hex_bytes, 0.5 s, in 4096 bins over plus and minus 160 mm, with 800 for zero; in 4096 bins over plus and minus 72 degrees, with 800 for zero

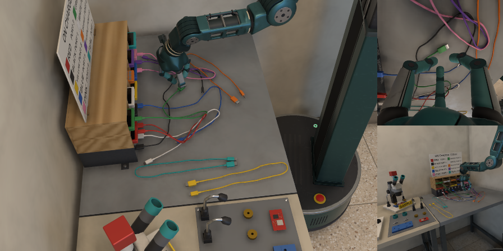R -95 995 985, 8 99 11, 99 -7 -14, 23, tips 0 -15 153, 27 15 153, -12 7 152. Base. Camera 1058, -5 78 62, 100 6 0

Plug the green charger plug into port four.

8227979D77FA83D857D7A800800800800800800800800800800800800
